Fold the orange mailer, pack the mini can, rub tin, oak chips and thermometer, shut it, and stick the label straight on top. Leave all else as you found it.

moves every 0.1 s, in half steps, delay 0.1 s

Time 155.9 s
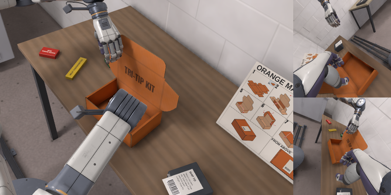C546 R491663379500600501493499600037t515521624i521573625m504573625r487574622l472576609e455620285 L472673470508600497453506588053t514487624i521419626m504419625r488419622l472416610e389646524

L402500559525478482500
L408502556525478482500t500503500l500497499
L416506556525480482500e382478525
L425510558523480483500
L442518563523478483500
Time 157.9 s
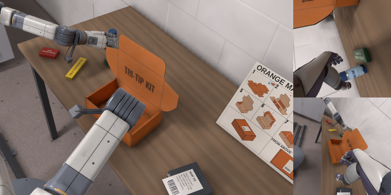C546 R490663379501600500493500600037t515521624i521573625m504573625r487574622l472576609e455620285 L467713540526549583405500530075t515499624i521409626m504408625r488408622l473407608e352669525

hold
hold
hold
hold
hold
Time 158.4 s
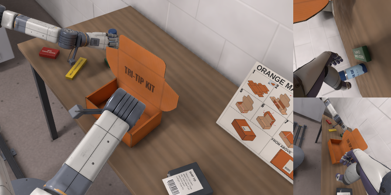C546 R490663379500600500493500600037t515521624i521573625m504573625r487574622l472576609e455620285 L468714541526547584404501529075t515499624i521409626m504408625r488408622l473407608e354672523

L503502500
hold
hold
hold
L508510518
L514520538
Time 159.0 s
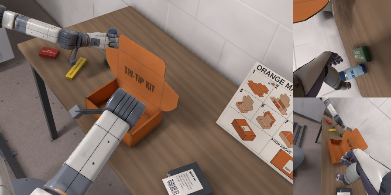C546 R490663379500600500493500600037t515521624i521573625m504573625r487574622l472576609e455620285 L468714541526547584404500529075t515499624i521409626m504408625r488408622l473407608e354672523

L519528553
L518528552
L518524546
L514520538
L511516532
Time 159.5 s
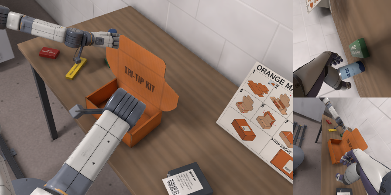C546 R490663379500600500493500600037t515521624i521573625m504573625r487574622l472576609e455620285 L472720552526547584404500529075t515499624i521408626m504408625r488408622l473407608e358673522

L508516527
L505510515
L502504507
hold
hold
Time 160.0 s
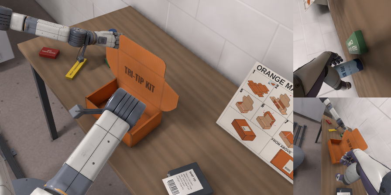C546 R490663379500600500493500600037t515521624i521573625m504573625r487574622l472576609e455620285 L474723557526547584404501529075t515499624i521408626m504408625r488408622l473407608e360673521

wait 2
Lt500493500i500505500m500506500r500506500l500505502
Lt500487500i500511500m500512500r500512500l500511502
Lt500487500m500512500r500512500l500511501
Lt500488500i500510500m500512500r500512500l500511500
Lt500490500i500511500m500512500r500512500l499509499
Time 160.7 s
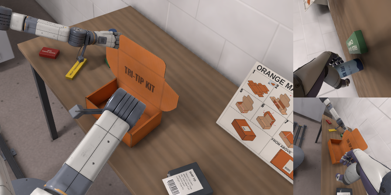C546 R490663379500600500493500600037t515521624i521573625m504573625r487574622l472576609e455620285 L474723557526547584404501529052t515487624i521419626m504420625r488419622l473418610e360673521

Lt500491500i500512500m500512500r500512500l499511500
Lt500491500i500508500m500505500r500505500l500505500
Lt500501500i500502500m499500500r500505500l500506500
Lt501494499i500504499m500500499
Lt501487497i500507498m500503499
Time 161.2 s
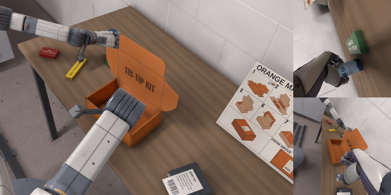C546 R490663379500600500493500600037t515521624i521573625m504573625r487574622l472576609e455620285 L474722557526547584404501529039t515481625i521427626m504429626r488432622l472429609e360673521

Lt501482496i500510498m500504499
Li500509498m500504499
Lt501483497i500512498m500506499r500503500l500503500
hold
hold
Lt502483496r500503499l500501500
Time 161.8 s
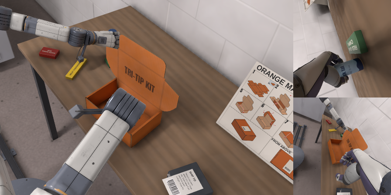C546 R490663379500600500493500600037t515521624i521573625m504573625r487574622l472576609e455620285 L474723557526547584404501529034t515479624i521428626m504431625r488434622l472433609e360673521

L500484500
L499452499
L494430489497498500500t501483496i499513497m500505499l500501500
L485430470490496496500t500494499i500506499m500504500
L471446443483492492500t499505502i500499501m500500501r500496500l500497500e467478516
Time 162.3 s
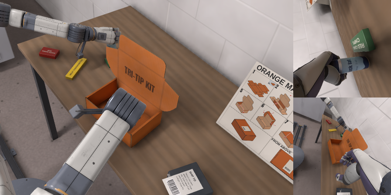C546 R490663379500600500493500600037t515521624i521573625m504573625r487574622l472576609e455620285 L474715557526548584404501529011t517463621i521439624m504436624r488437621l472434609e359670524

L457460423475490488500t498512504i500493502m500496501r500495501
L452472410471488487500i500493502
L465484438480490492500
L486494474
hold
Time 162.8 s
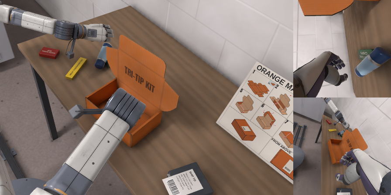C546 R490663379500600500493500600037t515521624i521573625m504573625r487574622l472576609e455620285 L465706540524560576403513520024t515473624i521434626m504433625r488433622l472431609e350668525

hold
hold
hold
hold
hold
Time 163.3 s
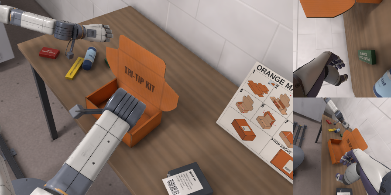C546 R490663379500600500493500600037t515521624i521573625m504573625r487574622l472576609e455620285 L465706539523561576403513519025t515473624i521434626m504433625r488432622l472431609e350668525

hold
hold
hold
hold
L489506503478498507500t500508500i500491500m500492500r500492500l500491500
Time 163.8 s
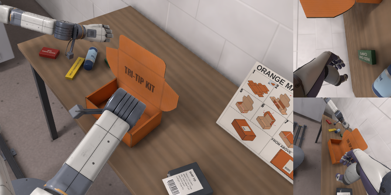C546 R490663379500600500493500600037t515521624i521573625m504573625r487574622l472576609e455620285 L465706539523561576403513519025t515473624i521434626m504433625r488432622l472431609e350668525

L476516508454498515500t500520500i500479500m500482500r500484500l499480500
L469520513440498518500t501520500m500481500l500483500
L468522511436496520500r500486500l501490500
L468522511436496520500
L469522510436496520500l500498500
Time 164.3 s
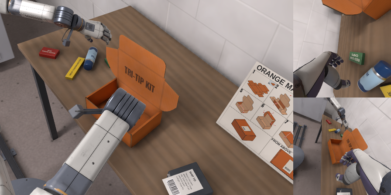C546 R490663379501600500493500600037t515521624i521573625m504573625r487574622l472576609e455620285 L459711540512588546401507513065t515493625i521413626m504414625r487414622l472412609e348660529

L469526510437496518500
L471524511437496518500
L469528513437496518500
L472524510438498517500
L482516505458498510500
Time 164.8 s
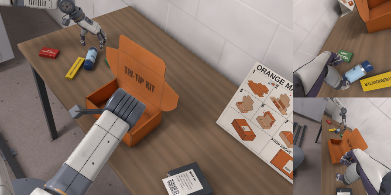C546 R490663379501600500493500600037t515521624i521573625m504573625r487574622l472576609e455620285 L450718541497600497400497509067t515495624i521413626m504413625r487412622l473411609e349655531

hold
hold
L500500497
hold
hold
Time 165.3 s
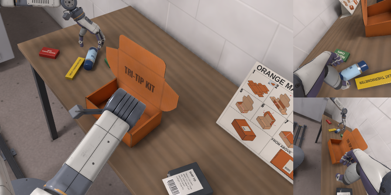C546 R490663379500600500493500600037t515521624i521573625m504573625r487574622l472576609e455620285 L449719541494598483401495509067t515495624i521413626m504413625r487412622l472411609e351657530

L501526499
L501548499500502500500
L500562497
L501556499500502500500
L501550499
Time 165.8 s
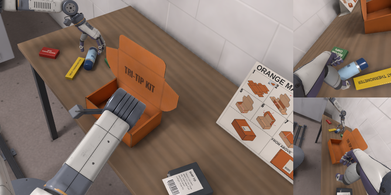C546 R490663379500600500493500600037t515521624i521573625m504573625r487574622l472576609e455620285 L449728541494598483401495510067t515495624i521413626m504413625r487412622l472411609e353660529

L500538500
L499520501
L500508500
hold
hold
Lt500488500i500511500m500512500r500511500l500510500
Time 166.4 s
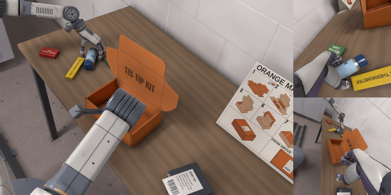C546 R490663379500600500493500600037t515521624i521573625m504573625r487574622l472576609e455620285 L449734541493598483401495510067t515495624i521413626m504413625r487412622l472411609e355664527

hold
Lt500489500i500511500m500512500r500511499l500509499
Lt500490500i500512500m500512500r500513499l500508499
Lt499490500i500513500m500512500r500512500l500511500
Lt500501500i500503500m500500499r500507500l500507500
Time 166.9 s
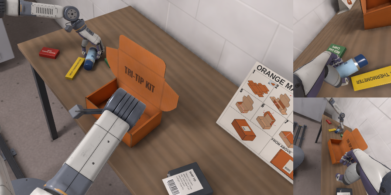C546 R490663379500600500493500600037t515521624i521573625m504573625r487574622l472576609e455620285 L449734541493598483401495510040t516483625i521427626m504428626r487428621l473425609e355664527

Lt500491498i500502499m500499499r500501500
Lt501480495i500505497m501500498r500501499
Lt501474493i500509497m501504498r500502499
Lt500478495m500505498l500501500
Lt500477495i500515497m500509498l500502500
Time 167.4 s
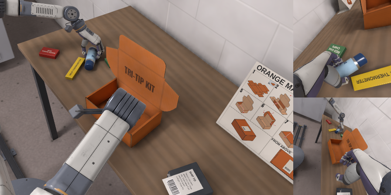C546 R490663379500600500493500600037t515521624i521573625m504573625r487574622l472576609e455620285 L449735541493598484401495510038t517480624i521427625m504428625r487429622l473429609e355664527

Lt499478495
hold
Li500513497m500507498
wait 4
L499498501
hold
hold
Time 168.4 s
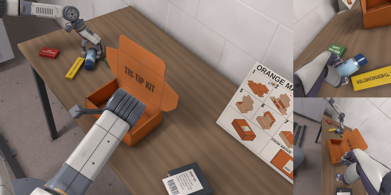C546 R490663379500600500493500600037t515521624i521573625m504573625r487574622l472576609e455620285 L449734541493598484401495510038t517481624i521428625m504429625r487430622l472430609e355664527

L499498499t498476494l501502500
hold
L500496500
L500486500
L500474500
L500460500
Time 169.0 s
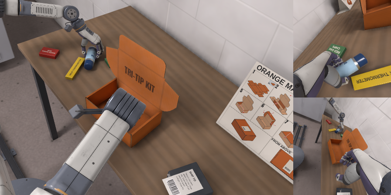C546 R490663379500600500493500600037t515521624i521573625m504573625r487574622l472576609e455620285 L449733541493598484401495510038t516481624i521428625m504429625r487430622l473431609e354663527

L501452499
L500444500
L500446500e491470513
L500464500e495478509
hold
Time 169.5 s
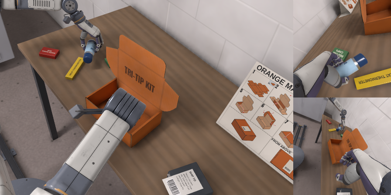C546 R490663379500600500493500600037t515521624i521573625m504573625r487574622l472576609e455620285 L449722541493598484401495510038t516481624i521428625m504429625r487430622l473431609e352658530

Lt497477494r501503499
hold
hold
hold
L498482458500492497500
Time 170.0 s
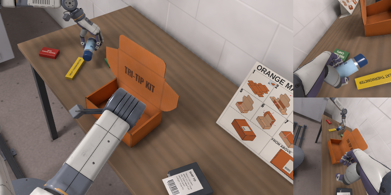C546 R490663379500600500493500600037t515521624i521573625m504573625r487574622l472576609e455620285 L449720541493598484401495510038t515482624i521428625m504429625r488430621l473430609e352657530

L499466415503482494500
L497456385504476490500
L497454385504476490500
L497456385501476490500
L499456385501474490500
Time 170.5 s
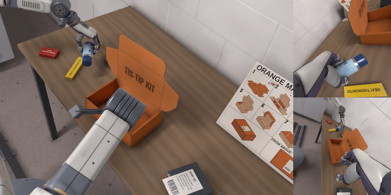C546 R490663379500600500493500600037t515521624i521573625m504573625r487574622l472576609e455620285 L448714523500599486400500497038t515482624i521428625m504429625r488429621l473430609e343654531

L500458388502474491500
L499456385502476491500t499476495i499512498m501506499r500502500l501501500
L501458387502476491500
L505460391501476490500
L517468399501474490500e570552477
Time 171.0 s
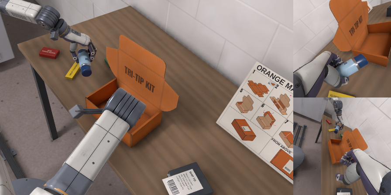C546 R490663379500600500493500600037t515521624i521573625m504573625r487574622l472576609e455620285 L449703495511599489403508477038t515482624i521428626m504429625r487429622l473430609e343659529

L530478405502474491500e589558468
L547490413502476491500e606560456
L565500421502476491500
L579512432502476491500
L592520435502476491500
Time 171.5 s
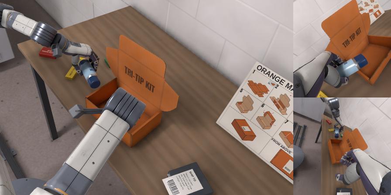C546 R490663379501600500493500600037t515521624i521573625m504573625r487574622l472576609e455620285 L458699473520598495411516457038t515482624i521428626m504429625r487429622l473430609e365673521

L598524441504476490500e607538419
L598526443505476491500e601526416
L599524442504476490500e597518410
L601524441504476490500t500476494m500507498r501503499l500501500e591512404
L599524442504476490500e585506402
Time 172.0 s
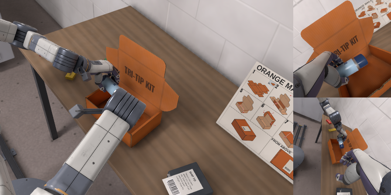C546 R490663379501600500493500600037t515521624i521573625m504573625r487574622l472576609e455620285 L481704459528596503423524441038t515482624i521428626m504429625r487429622l473430609e390682500

L594522445502476491500e577498402
L562516465501484493500
L526506486
hold
hold
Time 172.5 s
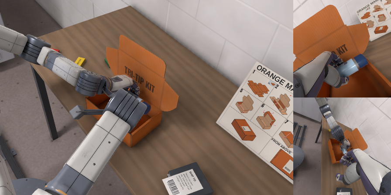C546 R491663379500600500493500600037t515520624i521573625m504573625r487574622l472576609e455620285 L499708448532594509435529430038t515482624i521428626m504429625r488429622l473430610e405682482

hold
hold
hold
L501502499
hold
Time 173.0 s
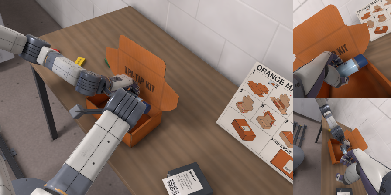C546 R490663379500600500493500600037t515521624i521573625m504573625r487574622l472576609e455620285 L499708449533594509435529430038t515482624i521428626m504429625r488429622l473430610e405682482

hold
hold
L500500500
hold
L500516503
L505544507
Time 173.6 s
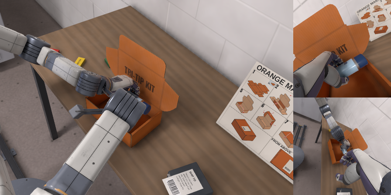C546 R490663379500600500493500600037t515521624i521573625m504573625r487574622l472576609e455620285 L499709449533594509435529430038t515482624i521428626m504429625r488429622l473430610e405682482

L507570510t501476495
L509580511e490516491
L509578508e493512490
L506570508
L506556505
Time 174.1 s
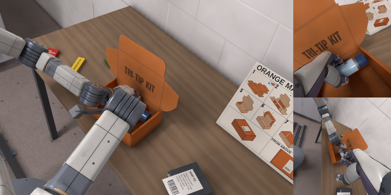C546 R490663379500600500493500600037t515521624i521573625m504573625r487574622l472576609e455620285 L501726451533594509435529430038t516482625i521428626m504429625r488429622l473430610e403686480

L503544506
L503526503500500500500
hold
L500500500
hold
hold
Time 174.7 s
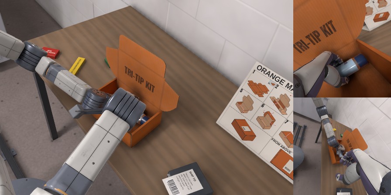C546 R490663379500600500493500600037t515521624i521573625m504573625r487574622l472576609e455620285 L502733452533594509435529430038t516482625i520428626m504429625r488429621l473430610e401687478

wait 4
Lt500488498i500506499m500504499r500501500
Lt500499500i500501500m500501500r500501500l500500501
Lt500502500i500498500m500498500r500498500l500498500
Lt500504500i500496500m500495500r500495500l500495500
Lt500508499i500488499m500488499r500488500l500486499
Lt499510499i500488499m500488499r500488500l500488500
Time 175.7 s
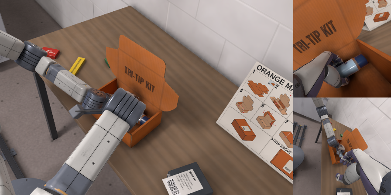C546 R490663379500600500493500600037t515521624i521573625m504573625r487574622l472576609e455620285 L502733452533594509435529430043t516484625i521426626m504427626r488427622l473428610e401687478

Lt499505500i500492500m500492500
Li500498500l500496500
hold
Lt499500500m500498500
hold
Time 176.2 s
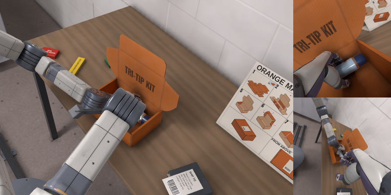C546 R490663379500600500493500600037t515521624i521573625m504573625r487574622l472576609e455620285 L502733452533594509435529430060t515490625i521415625m504416625r488416622l473414610e401687478

Lm500499500
hold
Lm500501500
L500490500
L497468497
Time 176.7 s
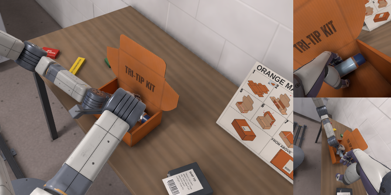C546 R490663379500600500493500600037t515521624i521573625m504573625r487574622l472576609e455620285 L502733452533594509435529430059t515490624i521416625m504415625r488416622l473414610e401687478

L494440495
L491420492e511482518
L488410489e515478519
L490402488e519476515
L491420489e516482509
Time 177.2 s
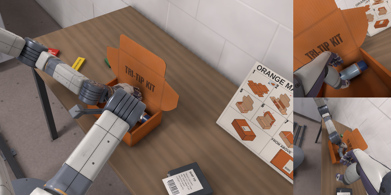C546 R490663379500600500493500600037t515521624i521573625m504573625r487574622l472576609e455620285 L500719450533594509435530430060t515490624i521416625m504416625r488416622l473414610e403685481

L495454493
hold
hold
hold
L467494527499496501500t500510500i500491500m500490500r500490500l499492498
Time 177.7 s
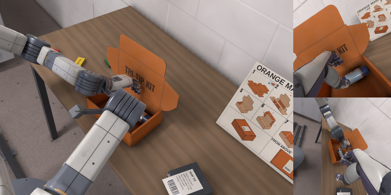C546 R490663379500600500493500600037t515521624i521573625m504573625r487574622l472576609e455620285 L499708449533594509435529430060t515490624i521416625m504416625r488416622l473414610e405682483

L431486551497490506500
L408480570496488507500l499492498e440512565
L405480571496488507500l500497499e439506563
L405482571496486507500e436504561
L407482569496486507500e434502557
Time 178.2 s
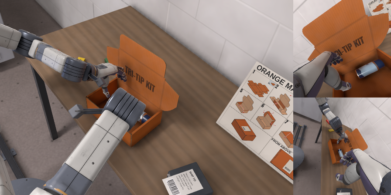C546 R490663379500600500493500600037t515521624i521573625m504573625r487574622l472576609e455620285 L482705462528596509439525425078t515500624i521407625m504406625r488406622l472406607e395684493

L407480569496486507500e433500555
L405480571495486509500e429496554
L407482569495488509500e427494550
L408482570496488507500e424488547
L409484569496488507500e420486546
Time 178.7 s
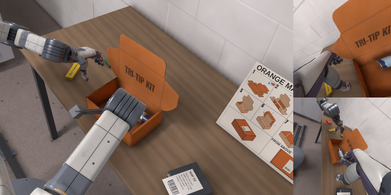C546 R490663379500600501493500600037t515521624i521573625m504573625r487574622l472576609e455620284 L459700478522597508446519418079t515500624i521407625m504406625r488406622l472405607e378684506

L411488570496486507500e416480545
L414496573496486507500
L417506576498486509500
L423516578498488509500
L427526582496488507500e397460533
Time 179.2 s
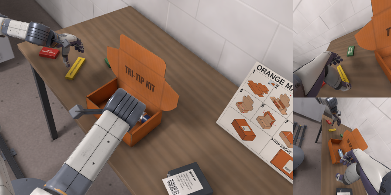C546 R490663379500600501493500600037t515521624i521573625m504573625r487574622l472576609e455620285 L437699496515599507455513412079t515500624i521407625m504406625r488406622l472405607e356680517

L430532585496488507500e397450530
L430538588496486507500e399444524
L431538586496486507500
L431540586496486507500
L434540586496488507500
